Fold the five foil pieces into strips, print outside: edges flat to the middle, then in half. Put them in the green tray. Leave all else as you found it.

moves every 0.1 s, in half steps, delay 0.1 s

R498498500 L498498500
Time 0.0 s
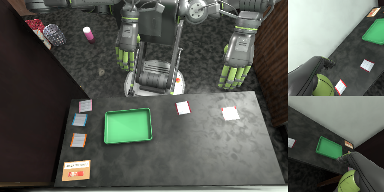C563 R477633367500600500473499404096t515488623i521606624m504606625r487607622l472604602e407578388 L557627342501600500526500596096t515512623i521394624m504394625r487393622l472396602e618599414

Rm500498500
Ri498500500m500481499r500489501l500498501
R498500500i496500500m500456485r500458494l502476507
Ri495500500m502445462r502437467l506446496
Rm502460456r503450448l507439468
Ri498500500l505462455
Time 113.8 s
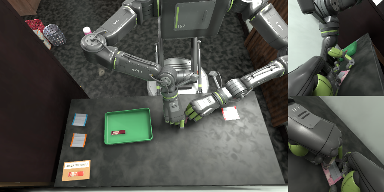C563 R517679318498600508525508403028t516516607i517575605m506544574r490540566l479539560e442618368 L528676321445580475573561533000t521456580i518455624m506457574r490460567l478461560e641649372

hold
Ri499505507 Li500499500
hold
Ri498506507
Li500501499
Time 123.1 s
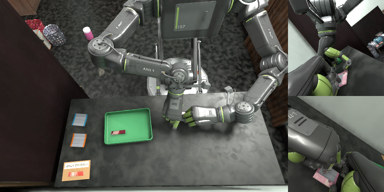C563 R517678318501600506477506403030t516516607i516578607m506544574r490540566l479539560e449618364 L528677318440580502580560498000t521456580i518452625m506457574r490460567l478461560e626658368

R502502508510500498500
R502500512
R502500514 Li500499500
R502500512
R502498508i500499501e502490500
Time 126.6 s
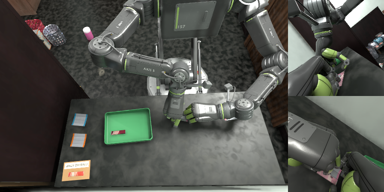C563 R519678321503599512478513403029t516516607i516578607m506544574r490540566l479539560e450618363 L528677322440580502580560498000t521456580i517451625m506457574r490460567l478461560e629658370

R500496504i500500501 Li500502499
R500494504
R500492506 Li500503499
R500492506i500498500 Li499500500
R500494506 Li500501500
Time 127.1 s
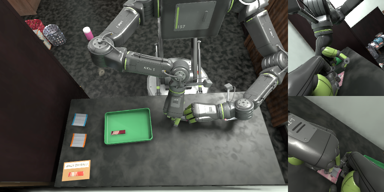C563 R519677322503599512478513403030t516516607i516579608m506544574r490540566l479539560e450617363 L528677322440580502580560498000t521456580i517451625m506457574r490460567l478461560e628658370

R500494508 Li500503499
R502496510
R502498510 Li501504499
R502500508
R500500508
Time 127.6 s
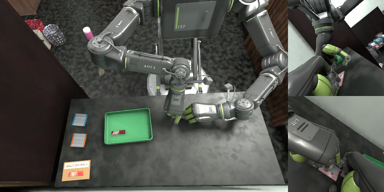C563 R519676324503599512478513403029t516516607i516577608m506544574r490540566l479539560e450617364 L528677322440580502580560498000t521456580i517451625m506457574r490460567l478461560e628658370

R500500510i500499499 Li500504499
R500502510i500500499 L500512502
R502504508
R502506506
R502508506
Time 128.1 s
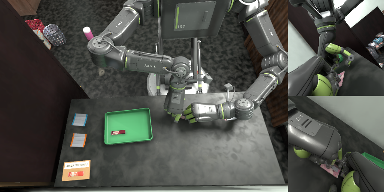C563 R520677326503599512478513403029t516516607i516577607m506544574r490540566l479539560e450617364 L528677322440580502580560498000t521456580i517451625m506457574r490460567l478461560e628658370

R500510504
R500516502i500500501
R500526502e502510498
R500534502e502510498 Li501505498
R500534506i499503504
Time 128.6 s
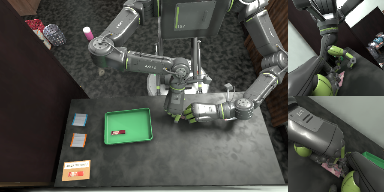C563 R520679326503599510477510403028t516516607i517574604m506544574r490540566l479539560e450618363 L528677322440580501580560498000t521456580i517451625m506457574r490460567l478461560e628658370

R502532508i499505505 Li501506498
Ri498506507 Li500504499
Ri498507508 Li501505498
Ri498508508 L498510500
Ri498509508 L498498500
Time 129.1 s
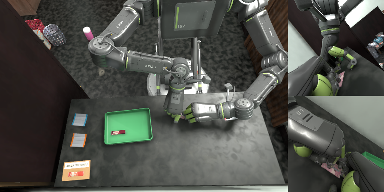C563 R520679325503600508477508403028t516516607i517574604m506544574r490540566l479539560e450618363 L528677322440580501580560498000t521456580i517453624m506457574r490460567l478461560e628659370

Ri498510508 L498486500i500503499
Ri498510508 L502482498i500503499
Ri498511508 L504484494i500501500
L506492480i500498501
Ri498511508 L506498468
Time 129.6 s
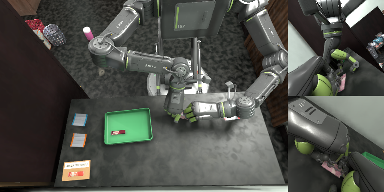C563 R520679325503600507477508403028t516516607i517574605m506544574r490540566l479539560e450618363 L528674321441580502580560498000t521457580i518456623m506457574r490460567l478461560e629657369

Ri498512508 L502508474
L498518488i499498501
L500524496
R500532506 L504524498
R500520506i498513507 L504518498
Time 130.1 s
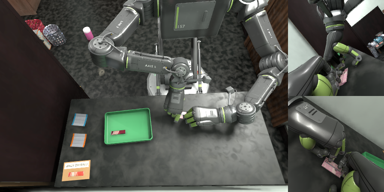C563 R520679325503600507477508403028t516516607i517574606m506544574r490540566l479539560e450618363 L529677318440580502580560498000t521456580i517452624m506457574r490460567l478461560e625658368

R500506504 L502516498
R498498500i498512506
R496492498506498500500i498512504
R496492492494496502500 L498510498
R496494488484492504500i499505500 L498506500
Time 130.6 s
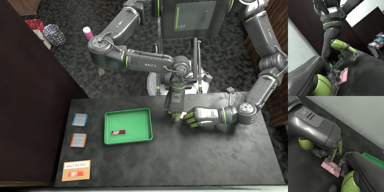C563 R520677326502599510478510403033t516516607i515585612m506544574r490540566l479539560e450617364 L529677317440580502580560498000t521456580i517450625m506457574r490460567l478461560e626659368

R498496482480486504500i501494497 L498506500
R500500478482482502500i502490496 Li501503499
R500500486490486500500 Li501504499
R500498496496494500500i501496498
hold
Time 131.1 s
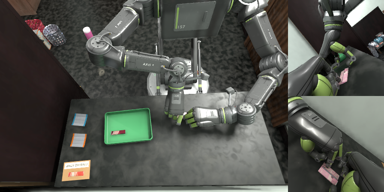C563 R519677321500600496490496401030t516516607i516579608m506544574r490540566l479539560e448618365 L529677317440580502580560498000t521456580i517451625m506457574r490460567l478461560e626659368

Li500503499
R500500502 Li500503499
R500506498 L500510500
R498512496500498500500
R498512496 L502512500
R498510496
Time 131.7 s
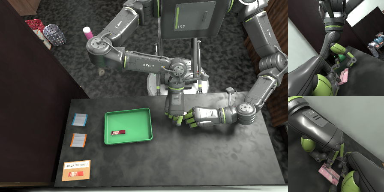C563 R519678320500600496490496401030t516516607i516578607m506544574r490540566l479539560e448618365 L529677317440580502580560498000t521456580i517452625m506457574r490460567l478461560e625659368

R500504494
R500502494e500492500
R498502492e502494500 Le502496500
R498502490
R498502492
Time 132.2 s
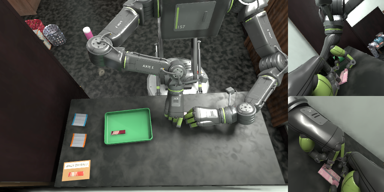C563 R519679319500600496491496400030t516516607i516578607m506544574r490540566l479539560e448618365 L529677317440580502580560498000t521456580i517452625m506457574r490460567l478461560e626658368

hold
R498498500
R498494500 Li500504499
R500490500
R500488498 L500510502
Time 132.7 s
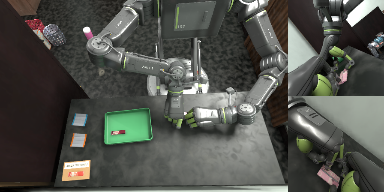C563 R519679318500600496491496400030t516516607i516578607m506544574r490540566l479539560e448618365 L529677317440580502580560498000t521456580i517451625m506457574r490460567l478461560e626658368

R500490498 Li501505498
R498490496
R498490494 Li501506498
R498492492 Li500504499
R498496492 Li501505498
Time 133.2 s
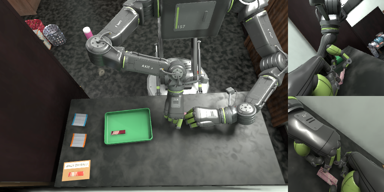C563 R519676316500600496491496401030t516516607i516578607m506544574r490540566l479539560e448617365 L529677317440580502580560498000t521456580i517451625m506457574r490460567l478461560e626658368

R498498490 Li501505498
R498500490
R498502492 Li500503499
R498500496
R500498502i500496500
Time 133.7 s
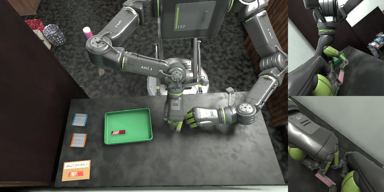C563 R518676314500600496491496401030t516516607i516578607m506544574r490540566l479539560e448617365 L529677317440580502580560498000t521456580i517453624m506457574r490460567l478461560e626658368

R502498520502506500500t500503500i500498500m500500499r500500499 L502510502
R504498536504512500500t500506499i500496499m500500497r500500497l500500498 L500508502
R506500544510516498500t501507499i501495499l501500497
R506502542514514498500t501506499i501494499m500500497r500500497
R504500526510508500500t500498500i500500501m500500502r500500502l500500502
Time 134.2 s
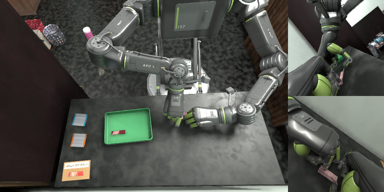C563 R519676320500600500483500401022t516521606i517573607m506544572r490540564l479539558e449617364 L529677317440580502580560498000t521456580i517453624m506457574r490460567l478461560e626658368

R500498510504504500500t499500500i500499500m500500502r500500502l500500501
R500498502t500498501i500503501m500500503l500500502
Rr500500501l500500501
hold
Rt500499500 Li500503499
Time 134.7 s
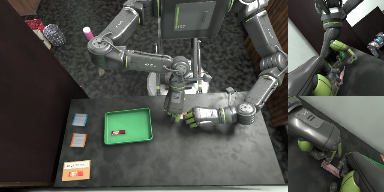C563 R519676324501600504479504402022t517522607i517573607m506544574r490540566l479539559e449617364 L529677317440580502580560498000t521456580i517453624m506457574r490460567l478461560e626658368

R500502498502498500500e502492500
R498508496504494500500e496498502
R498514496504494498500
R500520500 Li500503499
R500516502 L500502502
